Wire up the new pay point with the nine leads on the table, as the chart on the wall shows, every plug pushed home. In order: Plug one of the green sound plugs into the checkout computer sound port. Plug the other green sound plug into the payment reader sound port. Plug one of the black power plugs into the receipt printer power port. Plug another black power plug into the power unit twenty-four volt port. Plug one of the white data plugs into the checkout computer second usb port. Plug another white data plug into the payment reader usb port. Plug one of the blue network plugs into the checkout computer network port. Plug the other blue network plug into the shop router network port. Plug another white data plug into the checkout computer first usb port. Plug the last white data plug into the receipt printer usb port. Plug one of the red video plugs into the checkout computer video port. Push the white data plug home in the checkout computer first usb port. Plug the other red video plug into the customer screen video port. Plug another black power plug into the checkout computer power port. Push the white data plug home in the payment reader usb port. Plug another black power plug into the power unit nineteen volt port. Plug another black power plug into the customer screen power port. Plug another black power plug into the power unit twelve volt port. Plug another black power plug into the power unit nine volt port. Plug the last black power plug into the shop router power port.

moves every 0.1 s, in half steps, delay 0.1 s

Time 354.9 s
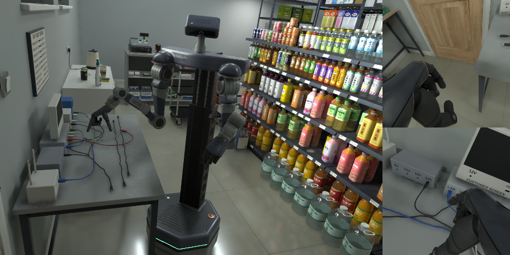C521 R392650594512594468407500464072t515488623i515606624m506544574r490540566l479540559e462650652 L531645523469594516546500589014t517473607i517432608m506456574r490460566l478461559e567648594

R530490482500466500500
R532490483500466500500
R532490483498464499500
R530490482498464499500
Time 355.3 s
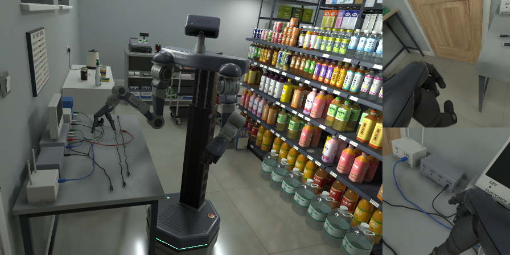C521 R399648590520594472419500441072t515488623i515606624m506544574r490540566l479540559e460650650 L531645523469594516546500589014t517473607i517432608m506456574r490460566l478461559e567648594

R530490482500464500500
R532490483500464500500
R532490483500464500500
R532488483500464500500
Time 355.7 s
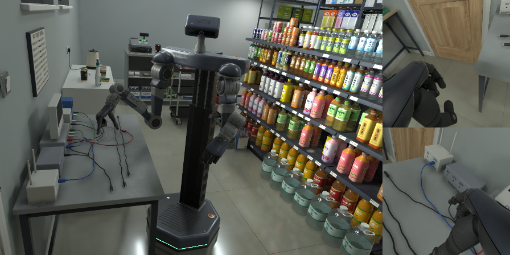C521 R406646586527594479439500421072t515488623i515606624m506544574r490540566l479540559e456649647 L531645523469594516546500589014t517473607i517432608m506456574r490460566l478461559e567648594

R529490484500466500500
R517494490500478500500
hold
hold
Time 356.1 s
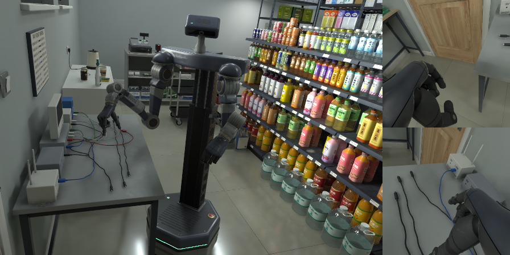C521 R411644583530594485456500410072t515488623i515606624m506544574r490540566l479540559e453648644 L531645523469594516546500589014t517473607i517432608m506456574r490460566l478461559e567648594

hold
B499500498
B498498492
B496496483
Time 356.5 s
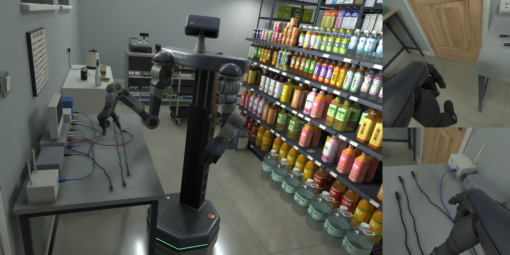C521 R410644585530594484455500411072t515488623i515606624m506544574r490540566l479540559e453648645 L530645523469594516546500589014t517473607i517432608m506456574r490460566l478461559e566648594

B494494473
B492492464
B490491456
B487490448
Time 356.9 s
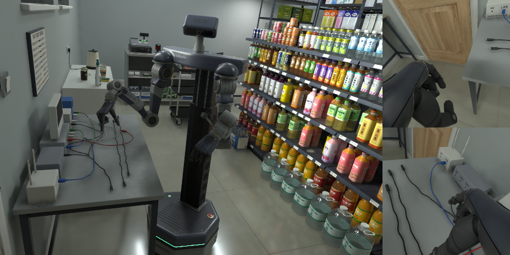C521 R403644601528594481446500416072t515488623i515606624m506544574r490540566l479540559e452648657 L515645527471594519555500583014t517473607i517432608m506456574r490460566l478461559e559648594

B485488441
B484486436
B484486431
B483485426
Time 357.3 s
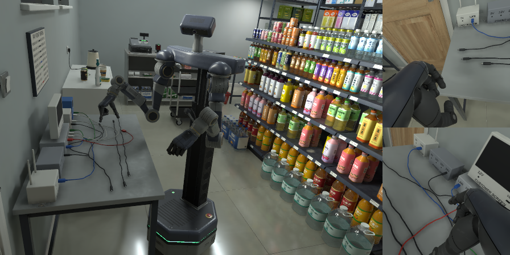C521 R394644634524594476430500428072t515488623i515606624m506544574r490540566l479540559e453648679 L490645540476594524570500571014t517473607i517432608m506456574r490460566l478461559e546648597

B481484422
B480484420
B480484420
B481484420
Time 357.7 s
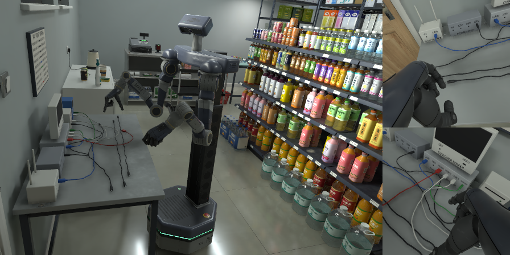C521 R391644676518594471415500447072t515488623i515606624m506544574r490540566l479540559e460648706 L462645561482594529586500552014t517473607i517432608m506456574r490460566l478461559e530648603

B481484421
B481485423
R503498500 B482485426
B484486431
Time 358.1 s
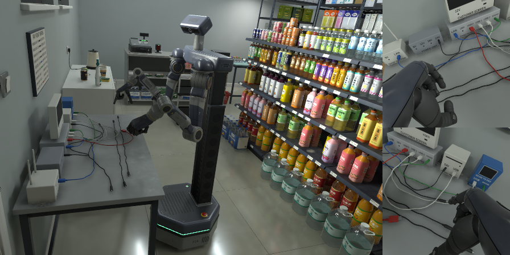C521 R399644717510594468405500468072t515488623i515606624m506544574r490540566l479540559e472648729 L441645588490594533595500530014t517473607i517432608m506456574r490460566l478461559e516648613

B485487436
B486488442
B488489449
B490491457
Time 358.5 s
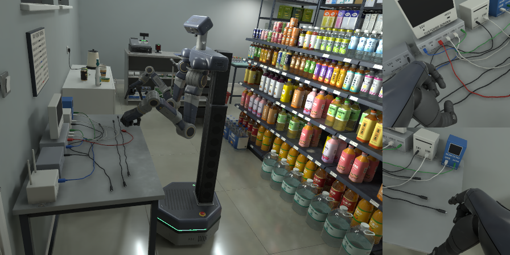C521 R411644746504594466401500486072t515488623i515606624m506544574r490540566l479540559e485648745 L429645612496594534599500513014t517473607i517432608m506456574r490460566l478461559e508648622

B492493465
B494495474
B496496484
B498498493
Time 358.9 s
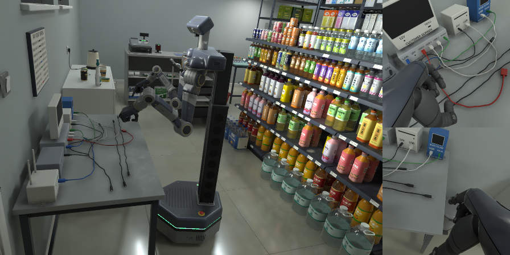C521 R419644758501594466400500494072t515488623i515606624m506544574r490540566l479540559e492648751 L425645623498594534600500504014t517473607i517432608m506456574r490460566l478461559e505648627

hold
hold
L495516524500486500500t500503500i500498500
L489532549500472500500
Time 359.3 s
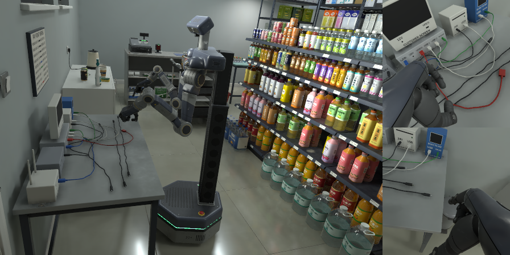C521 R419644758502594466400500495072t515488623i515606624m506544574r490540566l479540559e493648751 L424646625497594534600500508014t517474607i517432608m506456574r490460566l478461559e506649630

L488538561500468500500
L488538561500468503500
L488540558502468501500
L487540555500466500500
